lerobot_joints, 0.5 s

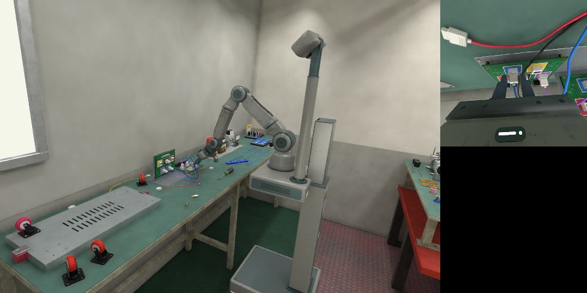R joints 0 45 5 118 12 -25 -10, 646 34 46, 65 0 -76, 1 100 1, 28. Torso joints 604. Base. Camera -297 1441 658, 46 -84 -28, -87 -49 6
{"j1.pos": 0.1, "j2.pos": 45.3, "j3.pos": 5.2, "j4.pos": 117.9, "j5.pos": 11.6, "j6.pos": -24.7, "j7.pos": -9.5, "grip.pos": 25, "t1.pos": 603.6, "forward.pos": 0.0, "left.pos": 0.0, "turn_left.pos": 0.0}

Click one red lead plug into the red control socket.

{"j1.pos": 0.1, "j2.pos": 43.8, "j3.pos": 5.2, "j4.pos": 119.4, "j5.pos": 11.6, "j6.pos": -24.8, "j7.pos": -9.5, "grip.pos": 25, "t1.pos": 603.7, "forward.pos": 0.2, "left.pos": 0.0, "turn_left.pos": 0.0}
